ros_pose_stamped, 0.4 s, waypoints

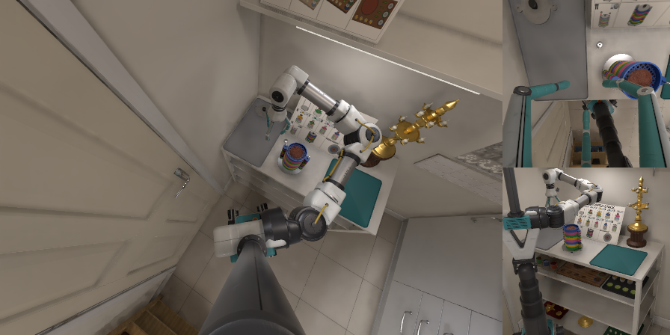R 489 -207 247, 0 0 -100, -95 -31 0, 76, tips 0 -44 199, 39 22 199, -39 22 199. Base. Camera 50 -22 1016, 33 -5 -94, -17 -99 -1
pose: {position: {x: 0.4887, y: -0.2071, z: 0.2469}, orientation: {x: 0.809, y: -0.587, z: 0.001, w: 0.001}}
gripper: {position: 0.0757}
thumb: {thumb_x: 0.0000, thumb_y: -0.0438, thumb_z: 0.1990}
index: {index_x: 0.0385, index_y: 0.0217, index_z: 0.1995}
middle: {middle_x: -0.0387, middle_y: 0.0224, middle_z: 0.1993}
base: {forward: 0.0000, left: 0.0000, turn_left: 0.000}

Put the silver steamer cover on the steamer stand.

pose: {position: {x: 0.4887, y: -0.2074, z: 0.2468}, orientation: {x: 0.809, y: -0.588, z: 0.001, w: 0.000}}
gripper: {position: 0.0759}
thumb: {thumb_x: 0.0000, thumb_y: -0.0440, thumb_z: 0.1990}
index: {index_x: 0.0380, index_y: 0.0214, index_z: 0.1995}
middle: {middle_x: -0.0391, middle_y: 0.0223, middle_z: 0.1993}
base: {forward: 0.0619, left: 0.0739, turn_left: 0.002}
